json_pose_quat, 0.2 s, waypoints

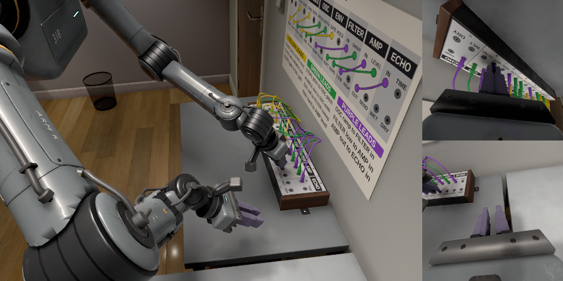R 445 -204 120, 78 8 -62, 10 -100 0, 16. L 569 11 86, 43 22 -88, -53 85 -5, 5. Base. Camera 333 -645 729, 3 78 -63, 99 -9 -5
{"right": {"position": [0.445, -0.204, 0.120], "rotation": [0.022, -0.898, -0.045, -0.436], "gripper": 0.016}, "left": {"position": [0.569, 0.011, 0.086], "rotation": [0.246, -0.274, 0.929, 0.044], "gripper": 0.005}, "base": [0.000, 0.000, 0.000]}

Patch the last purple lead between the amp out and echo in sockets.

{"right": {"position": [0.445, -0.204, 0.119]}, "left": {"position": [0.569, 0.011, 0.085], "rotation": [0.247, -0.274, 0.928, 0.043], "gripper": 0.016}}
